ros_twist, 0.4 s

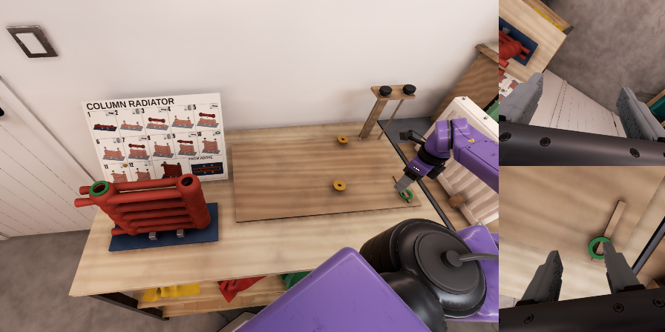R 192 -682 86, 0 1 -100, 5 -100 -1, 53. L 469 372 460, 0 0 -100, 0 100 0, 94. Base. Head -33 52. Camera 113 -41 695, 52 -34 -78, -54 -84 0

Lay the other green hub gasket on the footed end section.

right_twist: {linear: {x: -0.030, y: -0.040, z: -0.015}, angular: {x: 0.00, y: 0.00, z: 0.00}}
right_gripper: {position: 0.053}
left_twist: {linear: {x: 0.000, y: 0.000, z: 0.000}, angular: {x: 0.00, y: 0.00, z: 0.00}}
left_gripper: {position: 0.094}
cmd_vel: {linear: {x: 0.000, y: 0.000}, angular: {z: 0.000}}
head: {pan: 0.00, tilt: 0.00}
